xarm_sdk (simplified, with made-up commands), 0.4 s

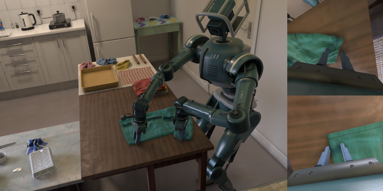R 603 63 799, 21 -6 -98, -6 -100 5, 34. L 367 150 798, -3 -4 -100, 70 71 -5, 36. Base. Camera 890 1117 1656, -28 -83 -48, -93 36 -9
right.set_servo_cartesian([603.2, 63.5, 799.3, 177.2, -12.4, -2.8])
right.set_gripper_position(263)
left.set_servo_cartesian([366.6, 150.2, 797.8, -177.2, 0.2, 135.5])
left.set_gripper_position(281)
base.move(0.0, 0.0, 0.0)

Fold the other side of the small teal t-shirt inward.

right.set_servo_cartesian([602.5, 63.5, 793.7, 177.2, -12.4, -2.8])
left.set_servo_cartesian([366.5, 150.1, 792.2, -177.2, 0.3, 135.5])
